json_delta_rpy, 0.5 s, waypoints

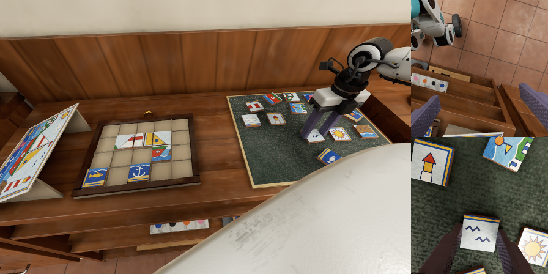R 291 -542 27, 0 0 -100, -34 -94 0, 55. L 280 359 284, 0 0 -100, 0 100 0, 128. Base. Head -30 50. Camera 137 -38 465, 56 -32 -77, -50 -87 0

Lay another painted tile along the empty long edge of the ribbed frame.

{"right": {"position": {"x": 13.2, "y": 19.1, "z": 27.3}, "rotation": {"roll": 0.1, "pitch": 0.0, "yaw": 0.0}, "grip": 0.35}, "base": {"forward": 0.0, "left": -0.1, "turn_left": 0.0}, "head": {"pan": 0.1, "tilt": -0.1}}
